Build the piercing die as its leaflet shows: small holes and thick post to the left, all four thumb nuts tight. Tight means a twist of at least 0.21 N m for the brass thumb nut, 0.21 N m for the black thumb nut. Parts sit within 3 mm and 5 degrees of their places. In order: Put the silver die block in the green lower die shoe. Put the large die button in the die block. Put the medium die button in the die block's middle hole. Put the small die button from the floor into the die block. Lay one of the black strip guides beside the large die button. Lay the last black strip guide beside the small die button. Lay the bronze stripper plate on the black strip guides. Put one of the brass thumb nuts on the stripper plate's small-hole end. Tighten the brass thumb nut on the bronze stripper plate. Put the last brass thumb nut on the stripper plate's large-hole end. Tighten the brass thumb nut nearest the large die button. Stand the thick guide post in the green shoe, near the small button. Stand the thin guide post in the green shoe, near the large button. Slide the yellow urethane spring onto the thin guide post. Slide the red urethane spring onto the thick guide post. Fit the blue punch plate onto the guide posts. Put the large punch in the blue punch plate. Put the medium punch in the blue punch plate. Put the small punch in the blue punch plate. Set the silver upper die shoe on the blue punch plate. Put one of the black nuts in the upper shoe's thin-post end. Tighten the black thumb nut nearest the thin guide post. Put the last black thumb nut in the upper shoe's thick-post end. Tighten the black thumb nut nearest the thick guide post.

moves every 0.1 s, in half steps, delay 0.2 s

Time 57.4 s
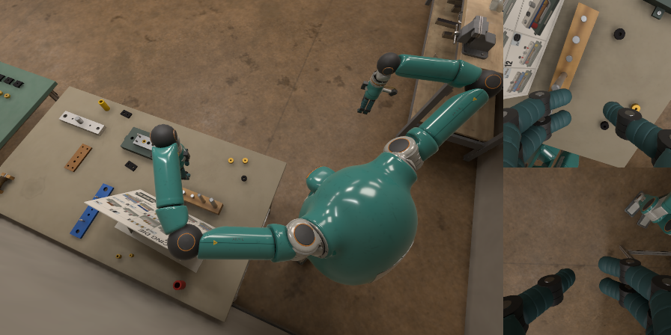C567 R619733415500600500468500405022t500480646i512519646m488519647e689674389 L439722342501600500506500600029t500524645i512478646m488477646e456680272

B491522473
B493519477
B494516481
B494513484
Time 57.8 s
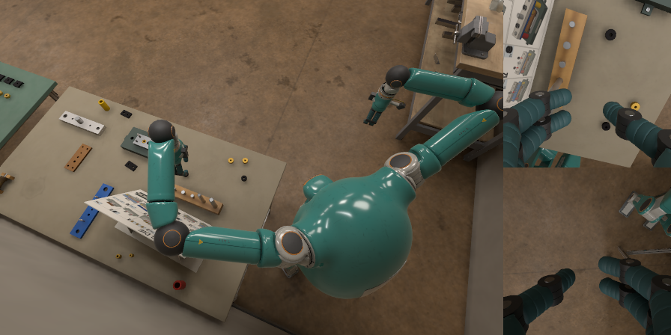C567 R623733401500600500459500409022t500480646i512519646m488519647e691674369 L437722346501600500515500599029t500524645i512478646m488477646e448680274

B495510487
B497507491
B499504495
hold
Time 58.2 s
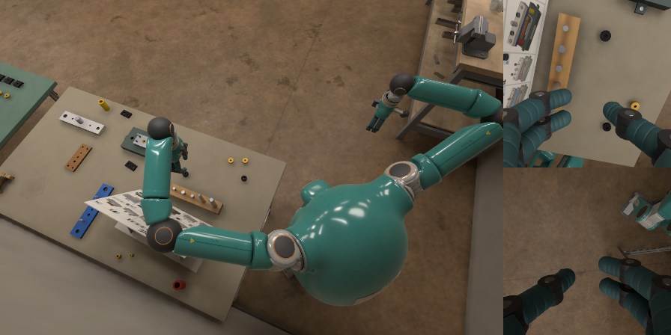C567 R625733394500600500455500411022t500480646i512519646m488519647e690674358 L436722348501600500520500598029t500524645i512478646m488477646e443680276

hold
hold
hold
hold
